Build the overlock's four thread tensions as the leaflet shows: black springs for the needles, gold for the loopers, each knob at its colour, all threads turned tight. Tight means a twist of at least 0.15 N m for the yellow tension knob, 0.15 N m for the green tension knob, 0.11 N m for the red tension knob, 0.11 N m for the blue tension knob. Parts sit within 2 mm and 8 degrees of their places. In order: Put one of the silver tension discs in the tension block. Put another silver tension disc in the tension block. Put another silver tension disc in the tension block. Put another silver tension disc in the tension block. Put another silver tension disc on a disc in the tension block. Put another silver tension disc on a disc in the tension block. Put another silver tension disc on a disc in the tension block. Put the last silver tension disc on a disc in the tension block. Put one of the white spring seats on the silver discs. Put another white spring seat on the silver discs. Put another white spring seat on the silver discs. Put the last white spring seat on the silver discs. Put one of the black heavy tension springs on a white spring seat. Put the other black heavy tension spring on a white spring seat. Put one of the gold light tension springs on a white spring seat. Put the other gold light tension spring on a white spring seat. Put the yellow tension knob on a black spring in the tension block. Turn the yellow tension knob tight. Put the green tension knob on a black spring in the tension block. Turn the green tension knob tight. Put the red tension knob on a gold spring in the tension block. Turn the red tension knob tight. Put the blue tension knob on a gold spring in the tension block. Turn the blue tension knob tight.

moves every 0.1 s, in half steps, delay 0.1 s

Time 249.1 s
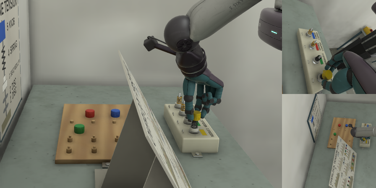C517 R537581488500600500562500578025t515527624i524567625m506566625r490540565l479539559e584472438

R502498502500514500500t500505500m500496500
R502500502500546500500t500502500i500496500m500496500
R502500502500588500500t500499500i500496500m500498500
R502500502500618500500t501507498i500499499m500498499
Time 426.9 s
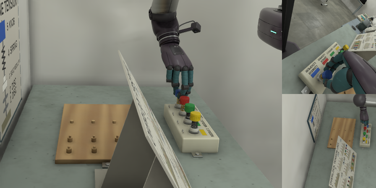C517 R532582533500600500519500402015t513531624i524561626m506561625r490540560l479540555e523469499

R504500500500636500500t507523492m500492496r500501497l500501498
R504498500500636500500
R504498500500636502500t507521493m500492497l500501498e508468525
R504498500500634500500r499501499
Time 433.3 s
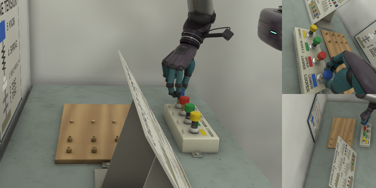C517 R532582533500600500437500422015t510531624i523561625m506562625r490541557l478541552e524463507

R504498500500524500500t513522492i498489496r499501499
R504498500500524500500
R502500500500492500500
hold
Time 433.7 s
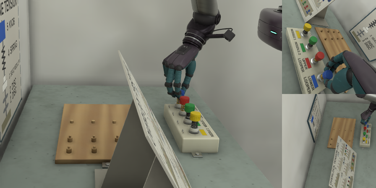C517 R532582533500600500428500431015t510531624i524561625m506562625r490542556l478542551e524462507

hold
Rt513522492r500501499
hold
Rt507511497i499494498m500495498
Rt499500500i500499500m500499500r500499500
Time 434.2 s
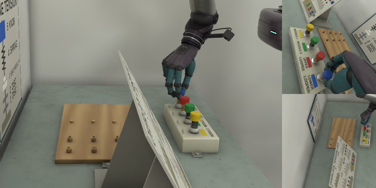C517 R532582533500600500434500425015t512531624i524561625m506562625r490543556l478542551e524463507

Rt500498500i500502500m500502500
Rt501496500i500504500m500504500
Rt503491500i500512500m500511500r500499502l500499501
Rt504486500i500514500m500514500r500499504l500500503
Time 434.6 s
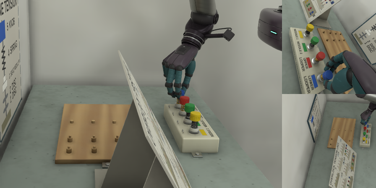C517 R532582533500600500434500425021t511528624i524563625m506564625r490542556l478542551e524463507

Rt503491500i500510500m500510500l501498505
Rr500499506l501499503
Rl501498503
Rr500500504l501499503
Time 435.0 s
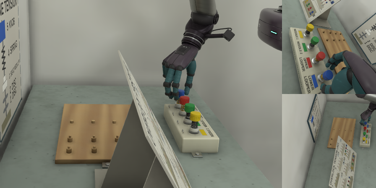C517 R532582533500600500433500425045t515516624i524576625m506577625r490540561l478540556e524463507

R502494502t500501500r500500502
R502486502r500500502l500500502
R502474500
R502464500
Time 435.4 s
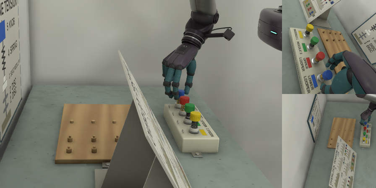C517 R532581533500600500433500425045t515517624i524577625m506577625r490540565l479539559e524462507

R502448500m501500500e526454482
R500428500500498500500e538436475
R490406499500496500500e555416467
R476390498500494500500e574400460
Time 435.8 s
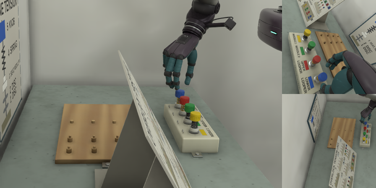C517 R532572533500600500434500425045t515517624i524577625m507577625r490540566l479539559e529454504

R468392497500492500500e578408463
R464410497
R472440498500496500500
hold
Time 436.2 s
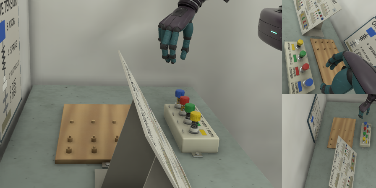C517 R526553532500600500437500422045t515517624i524577625m507577625r490540566l479539559e543436497

R496490502
hold
hold
hold
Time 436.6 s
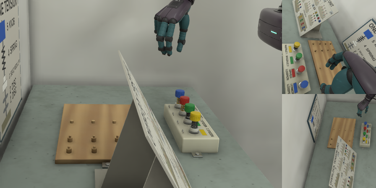C517 R525550532500600500437500422045t515517624i524577625m507577625r490540566l479539559e544435497

hold
hold
hold
hold
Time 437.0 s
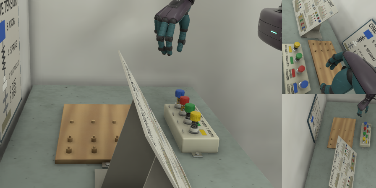C517 R525550532500600500437500422045t515517624i524577625m507577625r490540566l479539559e544435497

hold
hold
hold
hold
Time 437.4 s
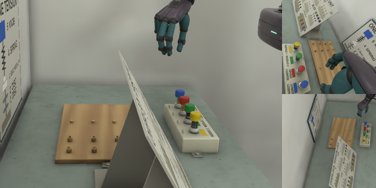C517 R525550532500600500437500422045t515517624i524577625m507577625r490540566l479539559e544435497

done
